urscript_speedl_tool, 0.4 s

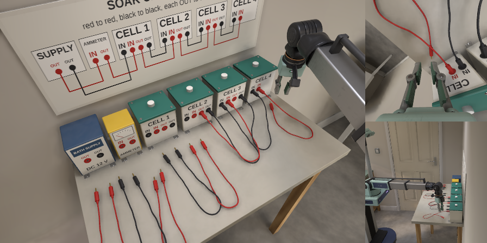R 338 531 662, 2 99 13, -99 0 16, 22. Base. Camera 629, -4 72 70, 100 6 0

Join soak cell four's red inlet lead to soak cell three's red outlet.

speedl(in_tool([0.015, 0.001, 0.090, -0.02, 0.07, -0.12]), a=5)
rq_move(198)
set_base([0.000, 0.000, 0.000])
